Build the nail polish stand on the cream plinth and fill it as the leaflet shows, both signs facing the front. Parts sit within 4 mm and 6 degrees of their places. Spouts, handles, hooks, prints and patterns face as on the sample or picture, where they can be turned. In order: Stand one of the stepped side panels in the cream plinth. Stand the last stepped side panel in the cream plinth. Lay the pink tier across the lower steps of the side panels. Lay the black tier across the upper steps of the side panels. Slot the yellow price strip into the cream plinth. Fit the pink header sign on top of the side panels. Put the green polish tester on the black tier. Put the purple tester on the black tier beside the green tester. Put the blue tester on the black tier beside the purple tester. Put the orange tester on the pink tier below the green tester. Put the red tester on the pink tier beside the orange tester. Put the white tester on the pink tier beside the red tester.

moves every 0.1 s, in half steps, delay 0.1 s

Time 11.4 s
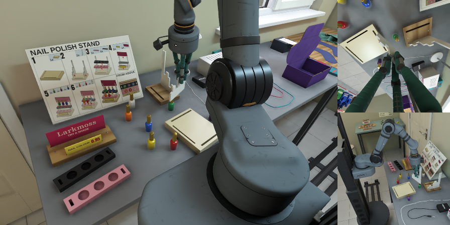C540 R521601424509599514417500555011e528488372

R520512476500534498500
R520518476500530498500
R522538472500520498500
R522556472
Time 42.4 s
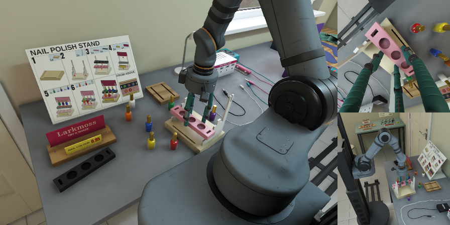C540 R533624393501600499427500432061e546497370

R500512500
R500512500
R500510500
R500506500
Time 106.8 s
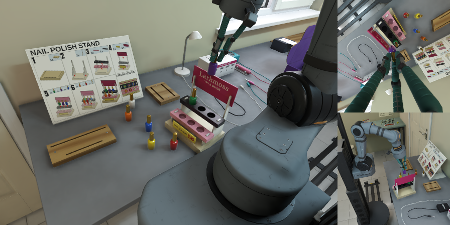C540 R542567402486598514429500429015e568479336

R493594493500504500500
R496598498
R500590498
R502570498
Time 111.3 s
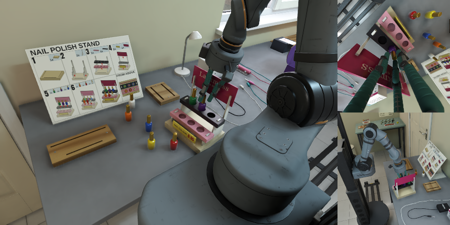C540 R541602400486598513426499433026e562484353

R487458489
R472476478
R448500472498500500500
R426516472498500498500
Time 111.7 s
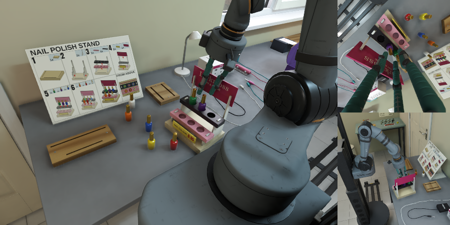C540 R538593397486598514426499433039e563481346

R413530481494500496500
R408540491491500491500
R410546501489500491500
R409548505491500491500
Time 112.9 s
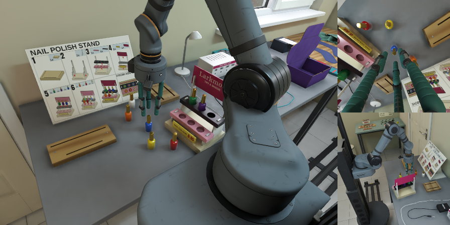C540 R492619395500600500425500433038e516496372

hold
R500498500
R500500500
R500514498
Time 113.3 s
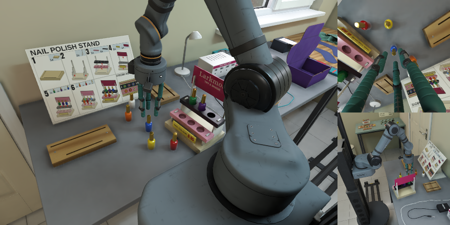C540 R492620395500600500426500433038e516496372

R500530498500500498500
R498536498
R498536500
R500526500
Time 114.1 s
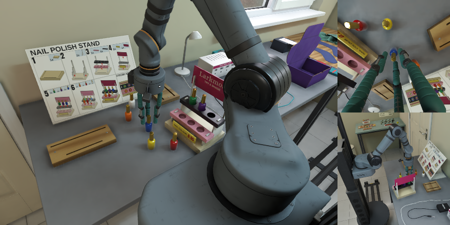C540 R492629395501600500426501433038e511502376

R500500500500500500468
hold
hold
hold
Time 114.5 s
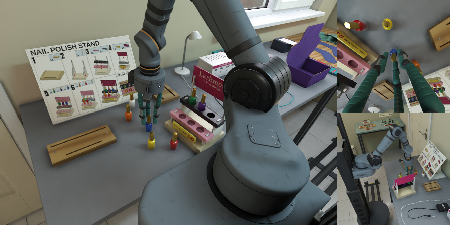C540 R492629395501600500426501433030e511502376

hold
hold
hold
hold
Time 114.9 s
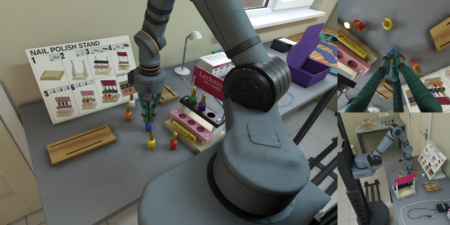C540 R492629395501600500426501433014e511502376

hold
hold
hold
hold
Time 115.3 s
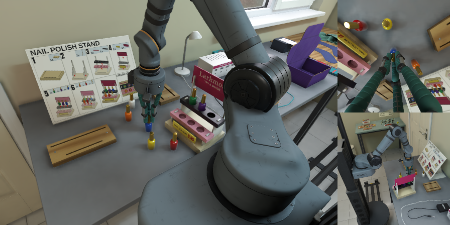C540 R492629395501600500426501433014e511502376

R506482498
R516464495
R539450489
R561442485
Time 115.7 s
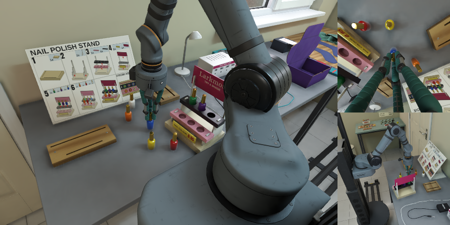C540 R494624394500600501426501433013e514499374

R578438480
R588438477
R592440475
R592440477
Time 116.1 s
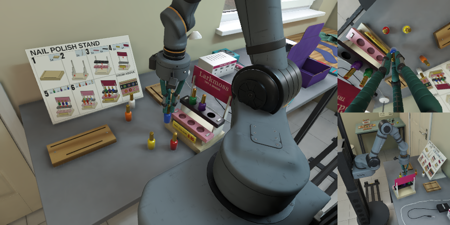C540 R511610390500600501426500433013e530488365

R594442480
R596444484
R597450494498500498500
R596458506
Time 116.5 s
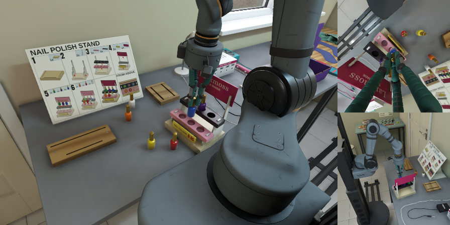C540 R531598386500600501426500433013e550481351

R581476521
R560494529
R536514525
R517526515
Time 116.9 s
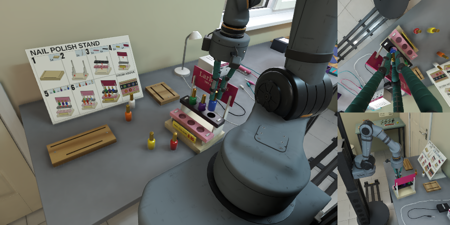C540 R547594390500600500426500433013e560480347

R505522506
R502512502
R500506500
hold
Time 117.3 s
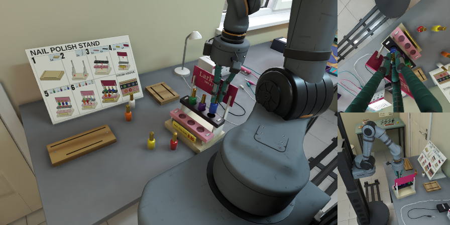C540 R548598391500600500426500433013e560481351

hold
hold
R500500500
R498506500
R498510500500498500500
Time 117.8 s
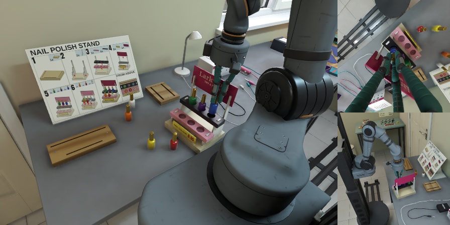C540 R548598391500600500426500433013e559482351

R498510500
R500510500
R500510500
R500510500
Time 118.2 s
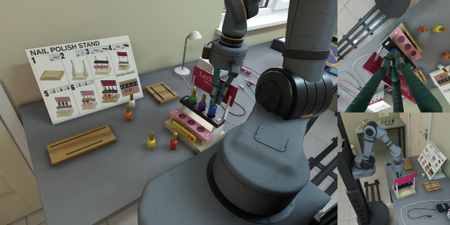C540 R548601391500600500426500432013e559482353

R500508500
R502506500
R502504500
R500504500
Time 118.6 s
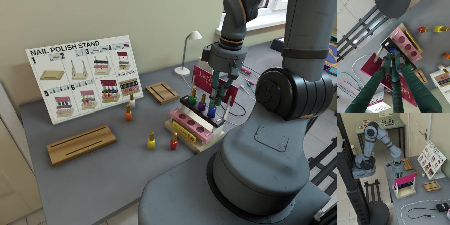C540 R548602391500600500426500433013e558483355

R500508500
R500510500e504506506
R500508500
R500506500
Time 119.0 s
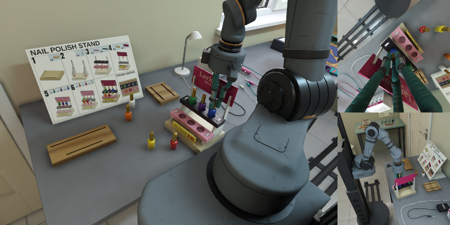C540 R548604391501600500426500433013e558483356

R500506500
R500506500
R500500500
hold
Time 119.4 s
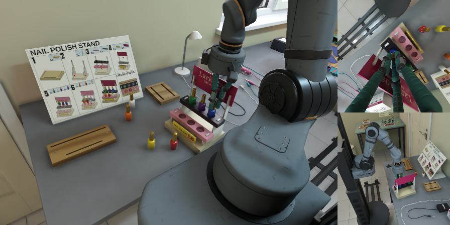C540 R548605391500600500426500432013e559484357

hold
hold
hold
hold
R500500498500500500510
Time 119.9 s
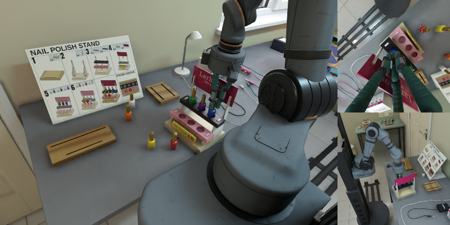C540 R548605391500600500426500433013e558484357

hold
hold
hold
R500496500
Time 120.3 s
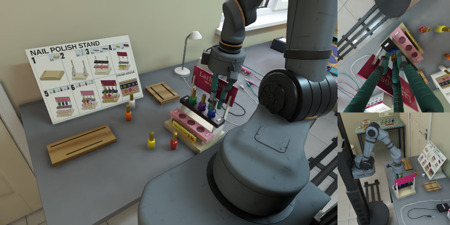C540 R548605391501600500426500433024e558484356

R500482500
R500466500
R500458500
R494460502
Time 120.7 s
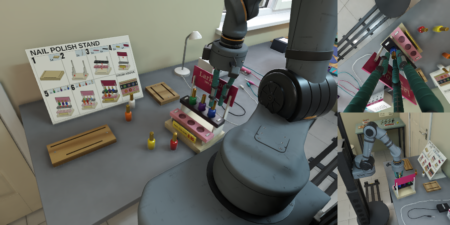C540 R548600391500600500426500433024e559482353

R475472506
R455486510500500500515
R428500516
R410508521
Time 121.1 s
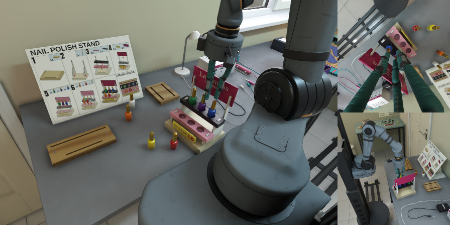C540 R541594393500600500426501433028e558481350

R398512522
R396516524
R396518524
R396520524500500502500
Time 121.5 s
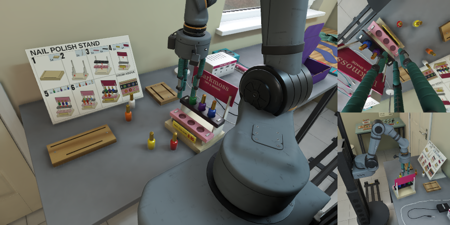C540 R520598398501600500426501433039e545484359

R396520524
R396520524
R398524524
R398528522
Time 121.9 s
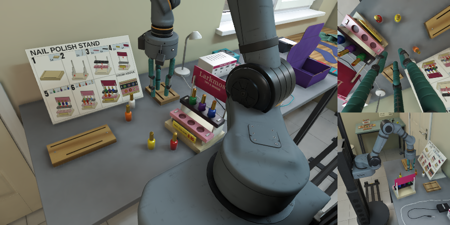C540 R497602403501600499426500433039e528489367

R400534524
R408542523
R422552520
R443556515
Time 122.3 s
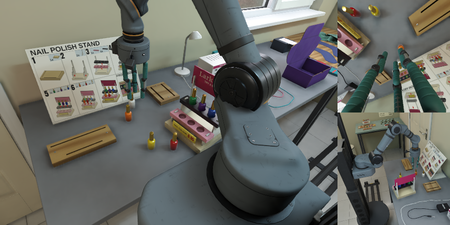C540 R476611407501600499426500433039e510498374

R469546510
R488534505
hold
R500504500
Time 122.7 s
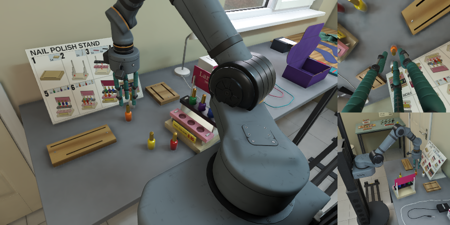C540 R470620409501600500426500433039e501505379

R502500500
hold
hold
R500502500
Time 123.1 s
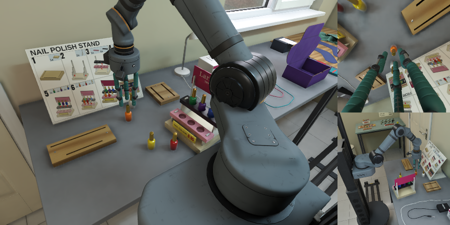C540 R470620409500600500426500433039e501505379

R502516500
R502532500
R502538500
R500536500
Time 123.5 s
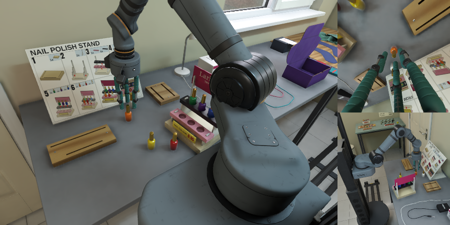C540 R470624409500600500426500433039e500507380

R500524500
R500512500
hold
hold
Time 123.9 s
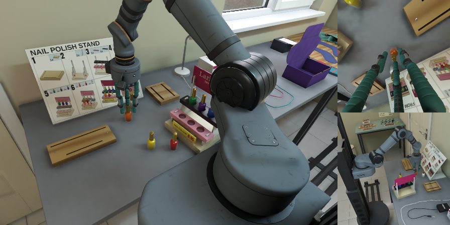C540 R470629409500600500426500433039e499510381

R500500500500500500468
hold
hold
hold
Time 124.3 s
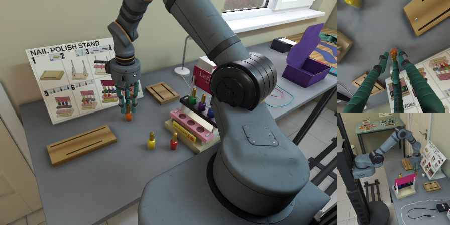C540 R470629409500600500426500433028e499511381

hold
hold
hold
hold
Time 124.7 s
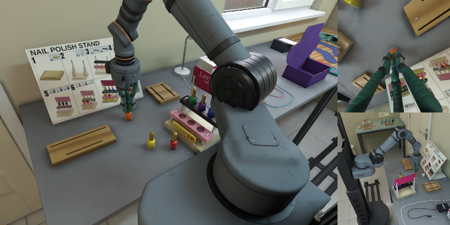C540 R470629409500600500426500433014e499511381

hold
hold
hold
hold
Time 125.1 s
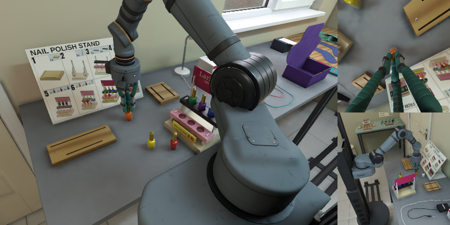C540 R470629409500600500426500433014e499511381

R504486498
R512472495
R535460487e542466481
R556454478
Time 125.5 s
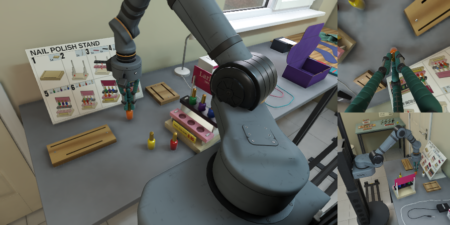C540 R472625408500600500426500433013e500508380

R575452472
R585454467
R589458465
R591460465
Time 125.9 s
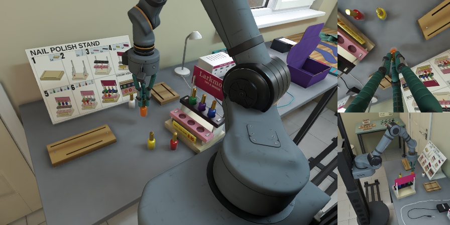C540 R488615402500600501426500433013e514498374

R593462469
R592464475
R593468487
R590476499
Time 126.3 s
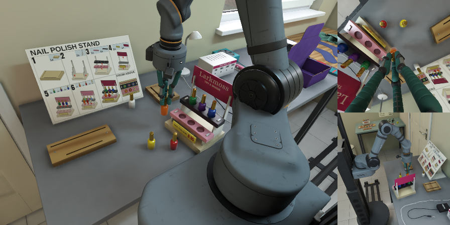C540 R508607396500600501426500433013e531489366

R575490516498500498500
R554502526
R530516523
R513526513500500498500
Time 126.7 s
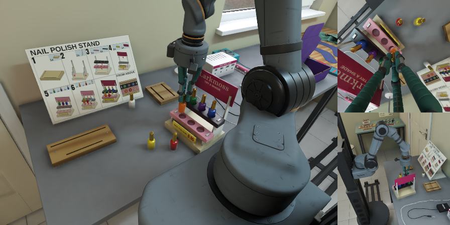C540 R523605399500600499426500433013e542487365

R504522504
R500512500
R500504500
R500502500
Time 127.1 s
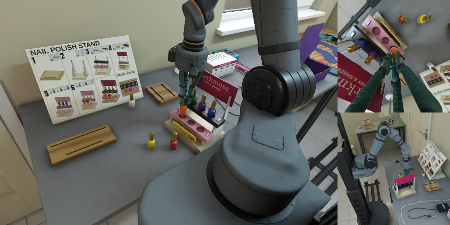C540 R524609400501600500426500433013e541489368

hold
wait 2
R500502500
R500508500
R502510500
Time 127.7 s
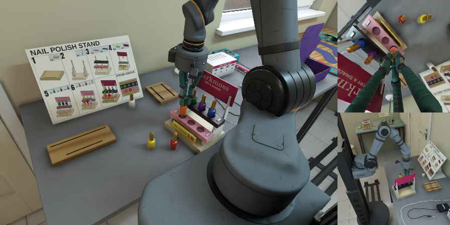C540 R524609400501600500426500433013e541489368

R502510500502500500500
R500510500
R500510500
R500508500
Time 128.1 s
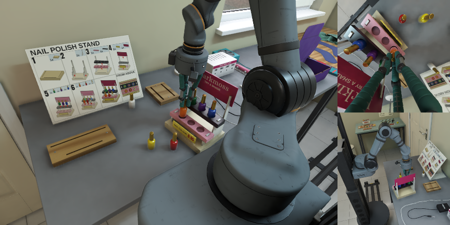C540 R524612400501600500426501433013e540490369

R500506500
R500504498
R500504498
R500506500
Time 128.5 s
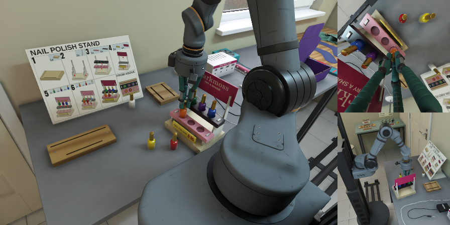C540 R524613400501600500426501433013e540490370

R500510500
R500510500
R500508500
R500504500
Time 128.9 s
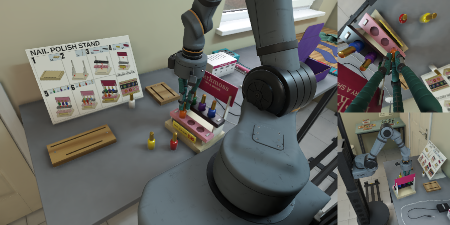C540 R524615400501600500426501433013e539491372

R500504500
R500504500
R500500500
hold
hold
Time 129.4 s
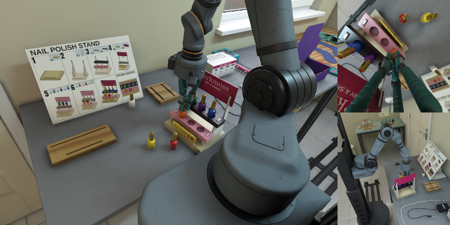C540 R524616400501600500426501433013e539491372

hold
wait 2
R500500500500500500510
hold
hold
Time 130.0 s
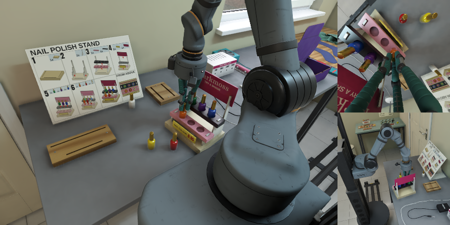C540 R524616400501600500426501433014e539491372

hold
hold
R500490500
R500474500
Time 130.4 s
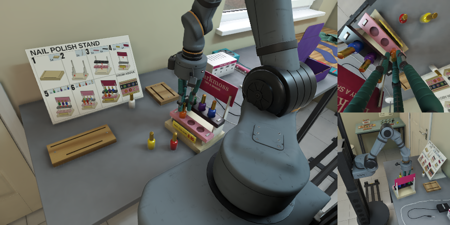C540 R524616400501600500426501433024e539491372

R500458500
R498450498500500500515
R489456489
R476470476
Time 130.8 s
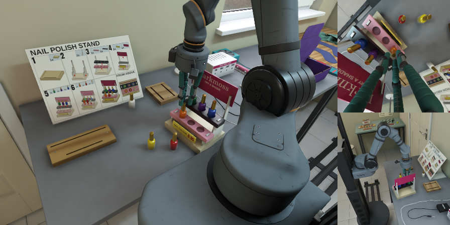C540 R524608400500600501426501433026e542488367

R465488459
R460506443
R472526429
R488542423498500502500e485504487
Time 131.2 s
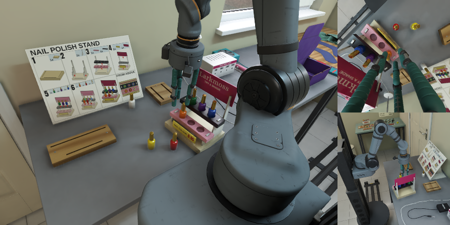C540 R517604392501600501426501433039e539485360

R500550428e489514493
R507552438e484522499
R505548460e486524503
R502536480e492526505
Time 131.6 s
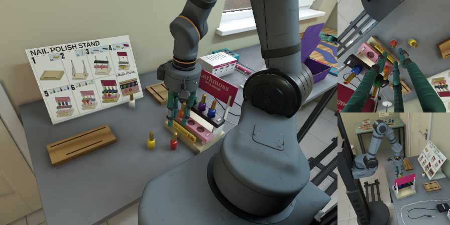C540 R516614377501600501426501433039e535487358

R498520494
R500508498
hold
hold
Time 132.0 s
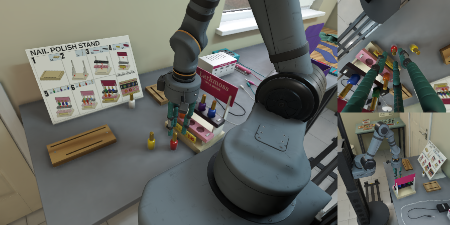C540 R516620374500600500426500433039e533491359

R500514498
R498530498500502500500e489526509
R498538498e489534509
R500536498
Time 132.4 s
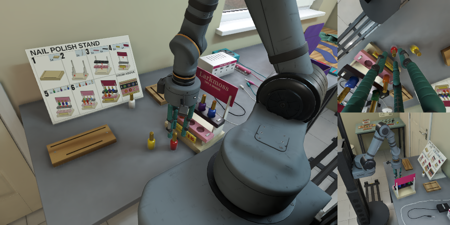C540 R516623374500600500426500433039e532493360

R500524500
R498512500
hold
hold
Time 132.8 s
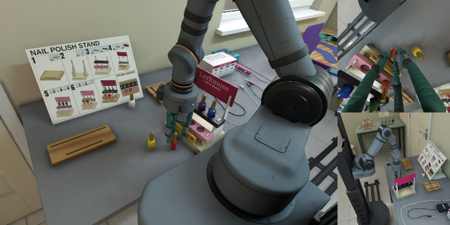C540 R516628374500600500426500433039e529498362

Re510502497
R500500502500500500468
hold
hold
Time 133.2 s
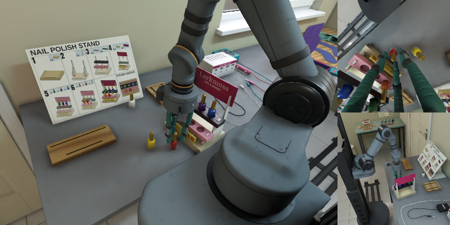C540 R516628374500600500426500433038e530498362

hold
hold
hold
hold
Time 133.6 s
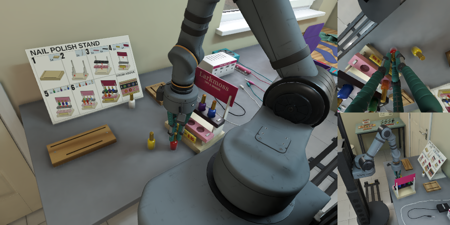C540 R516629374500600500425500433015e530498362

hold
hold
hold
hold
